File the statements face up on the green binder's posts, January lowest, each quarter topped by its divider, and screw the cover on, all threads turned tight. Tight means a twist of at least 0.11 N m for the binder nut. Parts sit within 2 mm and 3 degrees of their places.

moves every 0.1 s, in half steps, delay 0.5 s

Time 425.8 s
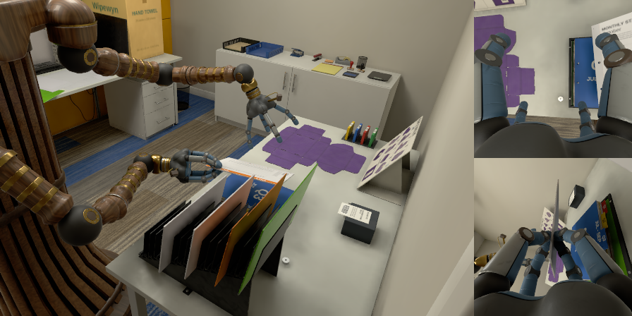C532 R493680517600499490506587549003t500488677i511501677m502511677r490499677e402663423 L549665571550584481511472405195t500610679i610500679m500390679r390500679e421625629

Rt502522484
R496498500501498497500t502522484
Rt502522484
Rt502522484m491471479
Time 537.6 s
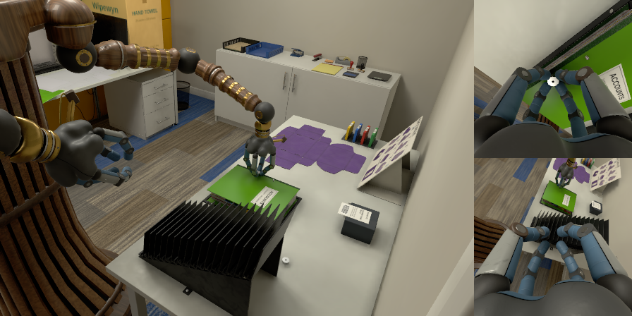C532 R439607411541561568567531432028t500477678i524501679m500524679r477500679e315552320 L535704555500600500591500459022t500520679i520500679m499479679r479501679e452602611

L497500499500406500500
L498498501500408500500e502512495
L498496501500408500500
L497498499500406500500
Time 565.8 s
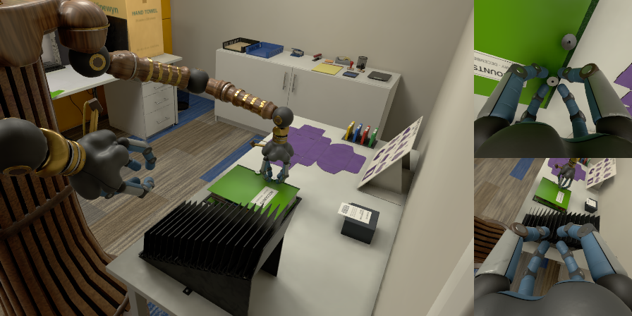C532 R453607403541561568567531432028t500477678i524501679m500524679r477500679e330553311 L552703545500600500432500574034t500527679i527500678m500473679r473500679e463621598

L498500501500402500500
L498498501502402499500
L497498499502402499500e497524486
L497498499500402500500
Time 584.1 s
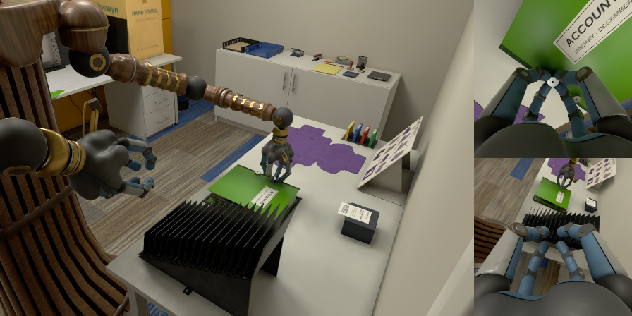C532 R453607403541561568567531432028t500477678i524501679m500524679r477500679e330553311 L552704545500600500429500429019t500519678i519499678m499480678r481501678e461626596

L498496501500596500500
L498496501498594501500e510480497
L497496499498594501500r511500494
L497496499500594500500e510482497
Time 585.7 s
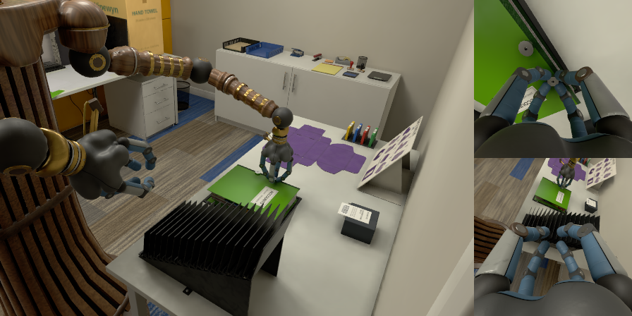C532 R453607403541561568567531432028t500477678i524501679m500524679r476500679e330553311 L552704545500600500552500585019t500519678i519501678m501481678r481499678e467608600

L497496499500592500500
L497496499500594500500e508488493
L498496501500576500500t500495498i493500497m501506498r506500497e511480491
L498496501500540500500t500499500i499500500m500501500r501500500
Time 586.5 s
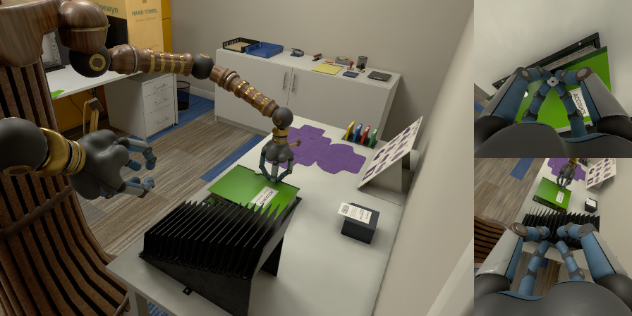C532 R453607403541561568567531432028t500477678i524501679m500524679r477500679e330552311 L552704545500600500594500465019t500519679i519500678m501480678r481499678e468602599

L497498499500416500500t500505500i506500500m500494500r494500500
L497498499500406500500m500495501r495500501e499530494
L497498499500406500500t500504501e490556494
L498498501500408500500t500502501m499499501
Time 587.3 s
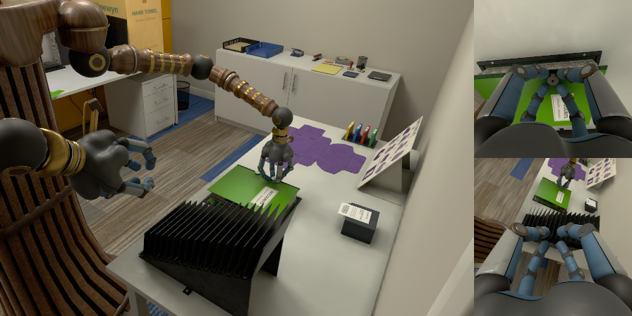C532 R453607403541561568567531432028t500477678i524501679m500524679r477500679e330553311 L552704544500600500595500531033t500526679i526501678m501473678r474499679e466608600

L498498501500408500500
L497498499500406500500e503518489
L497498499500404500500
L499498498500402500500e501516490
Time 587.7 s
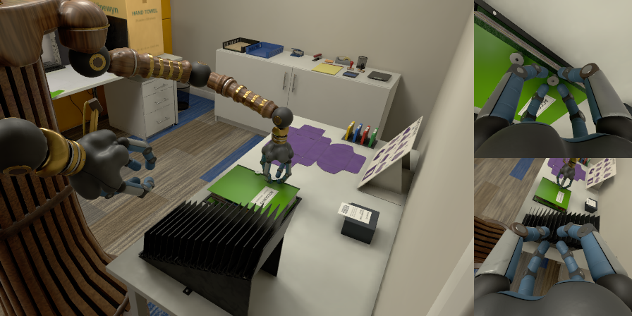C532 R453607403541561568567531432028t500477678i524501679m500524679r477500679e330553311 L552704544500600500551500586035t500527679i527500679m500473679r473500679e465613599

L498500501500402500500
L497498499500402500500
L497498499500402500500e499520489
L497498499500404500500
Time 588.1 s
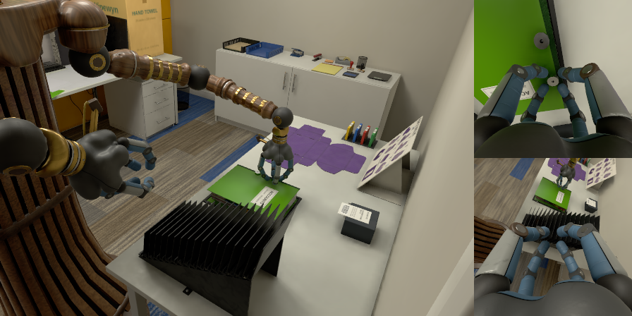C532 R453607403541561568567531432028t500477678i524501679m500524679r477500679e330553311 L552704544500600500482500598035t500527679i527500679m500473679r473500679e464617599

L498498501500404500500e500520488
L498500501500402500500
L498498501500402500500e498522488
L497498499500402500500
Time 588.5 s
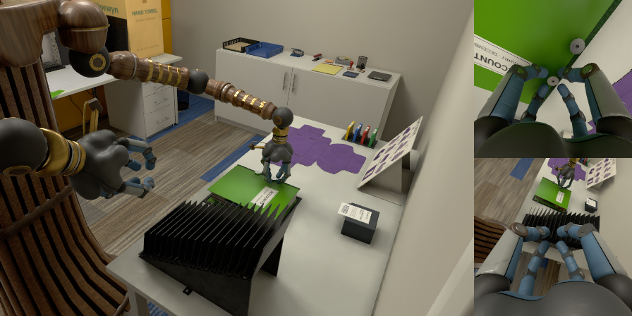C532 R453607403541561568567531432028t500477678i524501679m500524679r477500679e330553311 L552704544500600500420500560035t500527679i527500679m500473679r473500679e463622598

L497498499500402500500e499524487
L497498499502402499500
L498498501502404499500e498524485
L498498501500404500500
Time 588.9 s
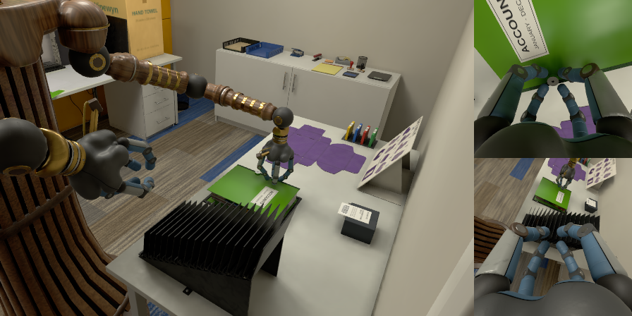C532 R453607403541561568567531432028t500477678i524501679m500524679r477500679e330552311 L552704545499600500401499489035t500527679i527500679m500473679r473500679e461627596

L498498501500432500500
L497500499500472500500
hold
hold
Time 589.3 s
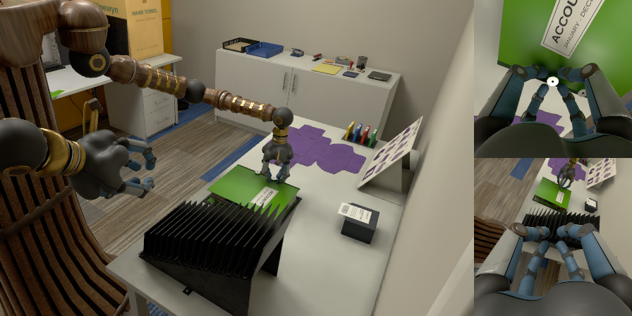C532 R453607403541561568567531432028t500477678i524501679m500524679r477500679e330553311 L552704545500600500434500425035t500527679i527500679m500473679r473500679e460632594

Lt500499500i498500500m500501500r501500500
Lt500495500i494500500m500505500r505500500
hold
Lt500495500i494500499m500505500r505500500
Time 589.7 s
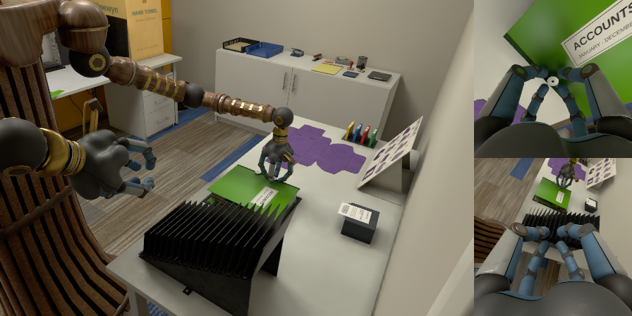C532 R453607403541561568567531432028t500477678i524501679m500524679r477500679e330553311 L552704545499600499460499408035t500527679i527500679m500473679r473500679e459635593

Lt500495500i494500499m500506500r505500500
Lt500495500i494500500m500506500r505500500
Lt500498500i500501500m500503500r506500500
Lt500498499i496500498m500504498r503500498
Lt500493496i489500494m500511494r510500494
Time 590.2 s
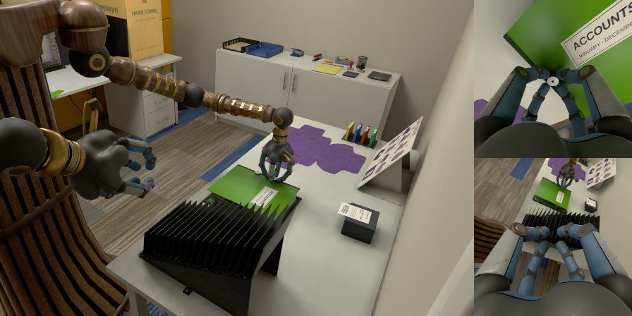C532 R453607403541561568567531432028t500477678i524501679m500524679r476500679e330553311 L552704545499600500460499408025t500522679i521500679m500477679r477500679e459635593

Lt500490494i484500491m500515491r513500492
Lt500491495i486500492m500514492r512500493
hold
hold
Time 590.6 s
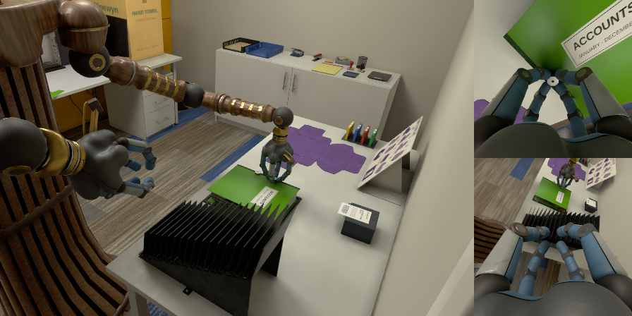C532 R453607403541561568567531432028t500477678i524501679m500524679r477500679e330553311 L552704545500600500460499408021t500520679i520500680m500480680r480500680e459635593

L497496499500530500500e508484502
L497496499500570500500
L498496501499592498500t500491495i485501492m501515492r513499493e511472507
L498496501500598500500t500490494i484501491m502516491r515499492
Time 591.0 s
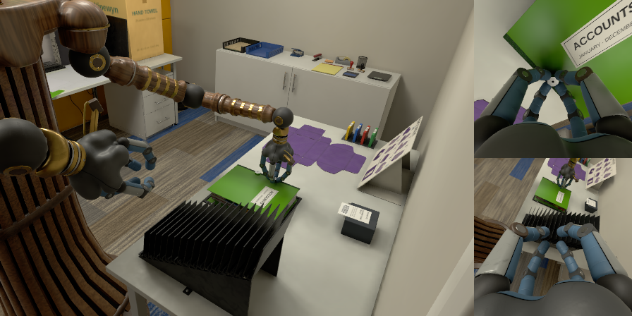C532 R453607403541561568567531432028t500477678i524501679m500524679r476500679e330553311 L552704545499600500460499408018t500519678i519500679m500481679r481500678e459635593

L498496501500600500500t500489494i482502490m502518490r517498491e513470506
L498496501500600500500
L497496499500598500500
L498494501500598500500m503518490e511472503
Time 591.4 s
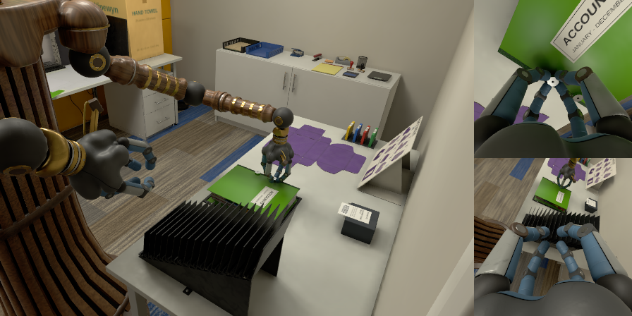C532 R453607403541561568567531432028t500477678i524501679m500524679r477500679e330553311 L552704545500600500425499434018t500519678i519499679m499481679r481501678e460631595

L498494501498598501500
L498496501500598500500e512474500
L497494499500598500500
L497494499500596500500
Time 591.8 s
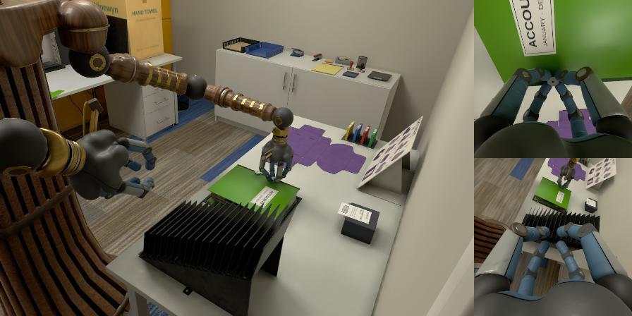C532 R453607403541561568567531432028t500477678i524501679m500524679r477500679e330553311 L552704545500600500400500504018t500518678i518499679m499481679r481501678e462626596

L497496499500594500500e512480498
L497494499500594500500
L497494499500594500500e511478499
L498494501500594500500
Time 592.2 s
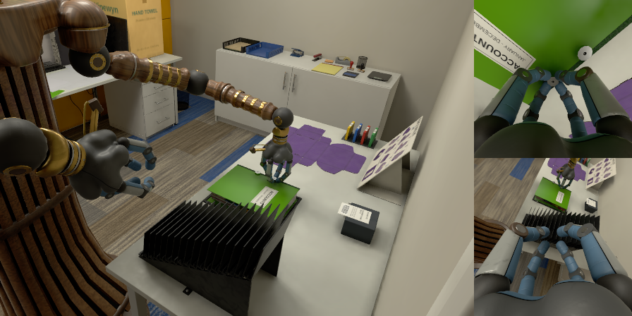C532 R453607403541561568567531432028t500477678i524501679m500524679r477500679e330552311 L552704545500600500429499571018t500519678i519500679m500481679r481501678e463620598

L498494501500594500500
L497494499500594500500e510482497
L497494499500594500500t500490495i484504491m505516491r515496492
L497494499500594500500t500492496i488506494m506512494r511494494
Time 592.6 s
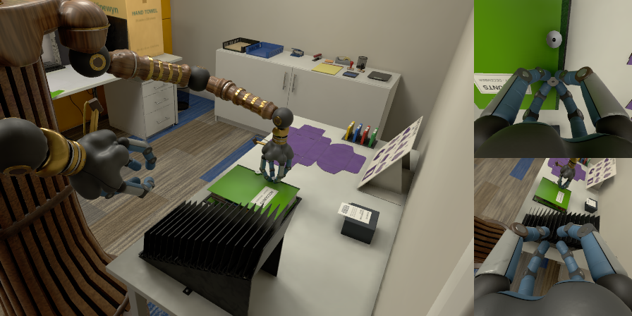C532 R453607403541561568567531432028t500477678i524501679m500524679r477500679e330553311 L552704545500600501494499600018t500519678i519500679m500481679r481501678e464616599

L497494499500584500500m508512494e507486496
L497494499500548500500t500490495i486509493m509514493r512491494
Lt500489494i483511491m510515492r514491493
Lt500487493i481512489m510516491r514497492
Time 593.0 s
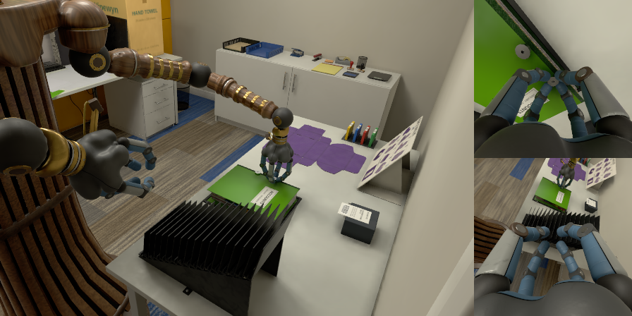C532 R453607403541561568567531432028t500477678i524501679m500524679r477500679e330553311 L552704545500600501561500580018t500519678i518497678m497481679r481503678e465612599

Lt500486492i481512489r513501493
L499496503500510500500r512501493
L499496503500536500500i481513488m510515491
L500496504500548500500
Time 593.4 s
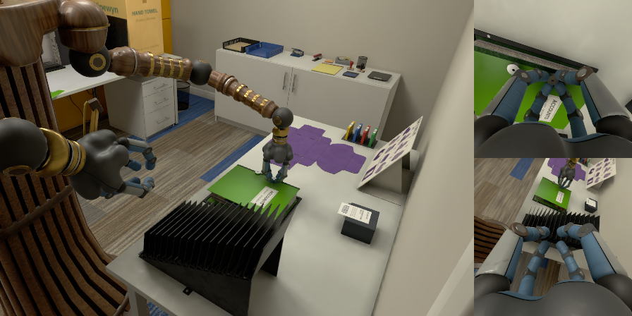C532 R453607403541561568567531432028t500477678i524501679m500524679r477500679e330552311 L552704544500600501586500551018t500520679i519495679m497483679r483497678e466611599

L500496504499532498500i481514488m504513492
hold
L500498500500502500500i482504490m502515492r515499492
hold
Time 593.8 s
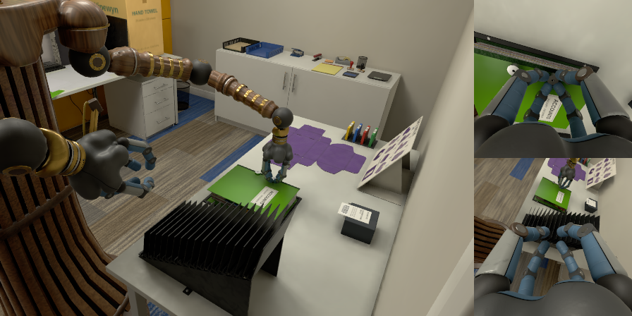C532 R453607403541561568567531432028t500477678i524501679m500524679r476500679e330552311 L552704544500600500592500540018t500520679i519495679m501483678r483499678e466610599

hold
L500498500500530500500i482502490r516500491e505488497
L500498500500554500500
L500498500499540498500
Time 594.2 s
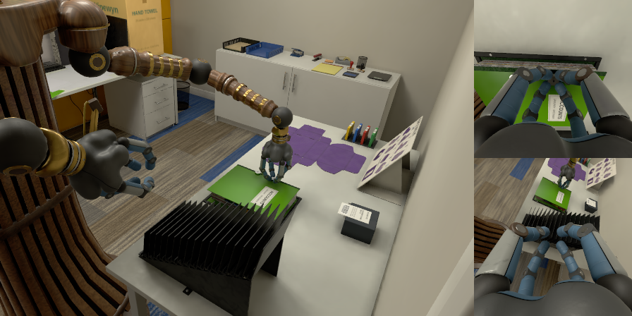C532 R453607403541561568567531432028t500477678i524501679m500524679r477500679e330552311 L552704545500600500596500527018t500519679i518503678m502482678r481499678e466610600

L499498498
hold
Li483507490m506517490r516496491
Lt500490495i487504493m504513493r512497494
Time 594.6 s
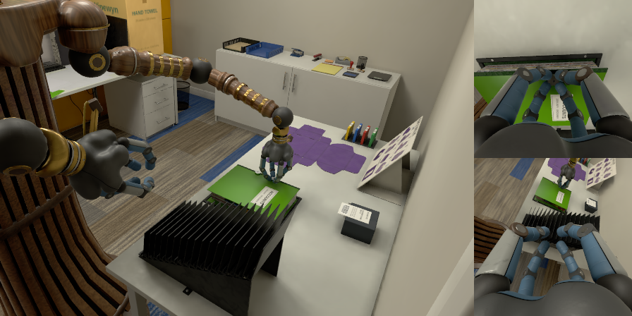C532 R453607403541561568567531432028t500477678i524501679m500524679r477500679e330553311 L552704545500600500600500507018t500519679i518500678m499481679r481502678e467608600

Lt500497498i495502498m502504498r504499498
Lt500501500i501500500m500499500r499500500
Lt500501500r499500500
Lt500502500i501501500m500499500r498500500
Lt500502500i502501500m500498500r498500500
Lt500506500i506501499m501494499r494500500
Lt500506500i508502499m501492499r494499500
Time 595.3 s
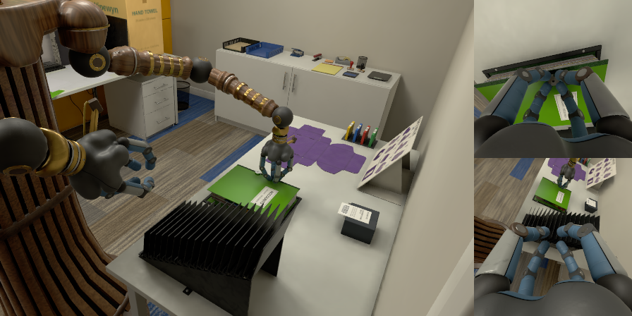C532 R453607403541561568567531432028t500477678i524501679m500524679r476500679e330553311 L552704545500600500600500501020t500520679i519498679m498480679r480502679e466608600

Lm501494500r495498500
Li503501500m501497500
hold
Lm501500500
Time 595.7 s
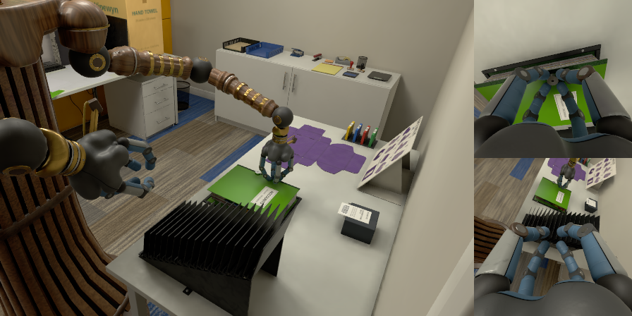C532 R453607403541561568567531432028t500477678i524501679m500524679r477500679e330553311 L552704544500600500600500501027t500524679i523499679m498477679r477502679e466608600

hold
hold
hold
hold
L498482501t500506500i505500500m500494500r494499500
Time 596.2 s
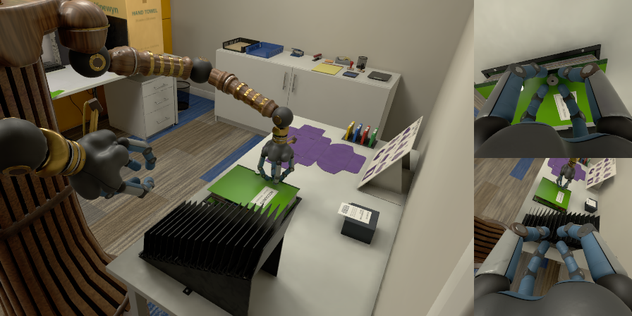C532 R453607403541561568567531432028t500477678i524501679m500524679r476500679e330553311 L552704544500600499600500501037t500528679i529500678m500472679r472501679e466608600

L498464501t500512500i511500500m500489500r489499500
L497444499t500516500i516500500m500484500r484500500
L492432502t500516500i517500501m500483500r483500500e502466508
L473426509498500497500e479460535
L448430518494500490500m500494500e450470563
L424446527492500486500e420488582
L410462532488500484500i501500500e403500585
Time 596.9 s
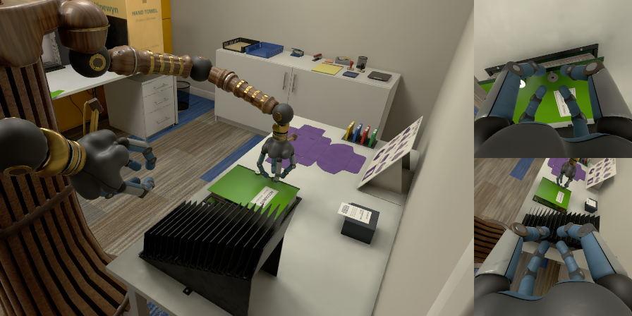C532 R453607403541561568567531432028t500477678i524501679m500524679r477500679e330553311 L552697544500600499600500501058t500540679i538500678m500462679r462500679e466605601

L407472534487500485500e392506582
L410474532487500485500e391510571
L424478525490500487500
L444484518492500491500
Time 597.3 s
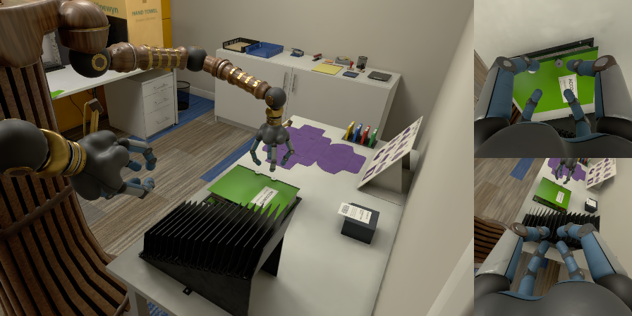C532 R453607403541561568567531433028t500477678i524501679m500524679r477500679e330553311 L542683548508600496600492501080t500550679i549500679m500451679r450500679e455599615

L470492508
hold
hold
hold
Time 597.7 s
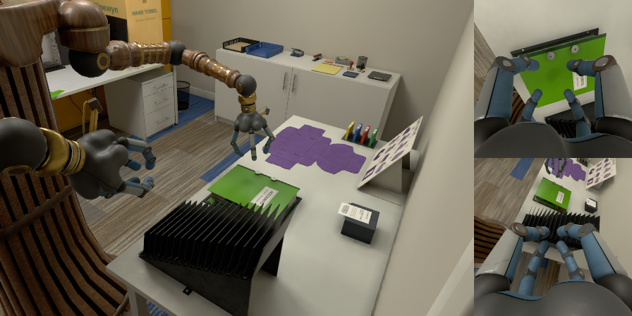C532 R453607403541561568567531433028t500477678i524501679m500524679r476500679e330553311 L524677555520597488598480502080t500550679i550500679m500451679r450500679e431600631

hold
hold
hold
hold
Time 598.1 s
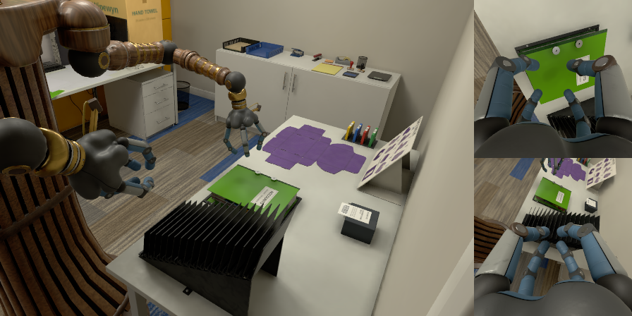C532 R453607403541561568567531432028t500477678i524501679m500524679r477500679e330553311 L521676555522597486598478503080t500550679i550500679m500451679r450500679e426601633

hold
L497498499
hold
hold
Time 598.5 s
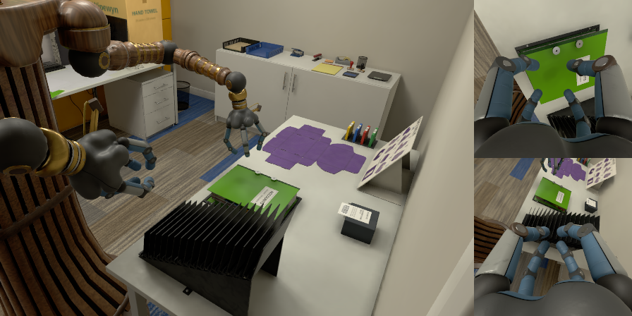C532 R453607403541561568567531432028t500477678i524501679m500524679r477500679e330553311 L521676556522597486598478503080t500550679i550500679m500451679r450500679e426601633

hold
hold
hold
hold
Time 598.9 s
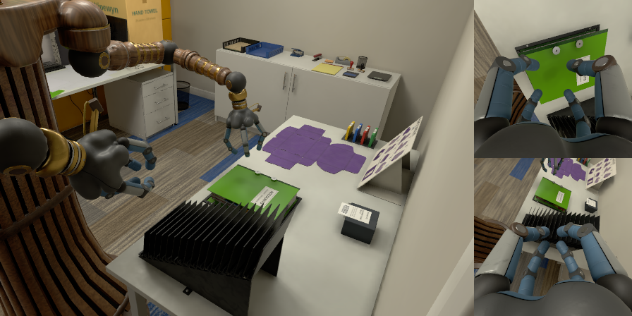C532 R453607403541561568567531432028t500477678i524501679m500524679r477500679e330553311 L521676555522597486598478503080t500550679i550500679m500451679r450500679e426601633

hold
hold
hold
hold
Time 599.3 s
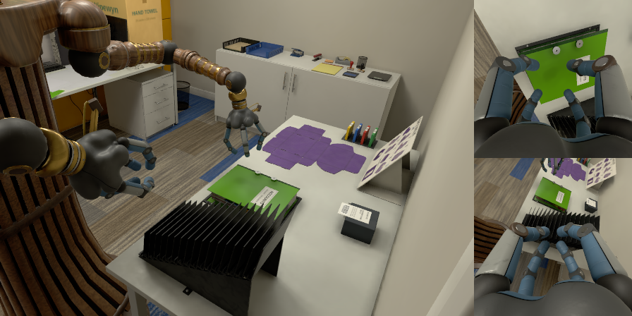C532 R453607403541561568567531432028t500477678i524501679m500524679r477500679e330553311 L521676555522597486598478503080t500550679i550500679m500451679r450500679e426601633

done
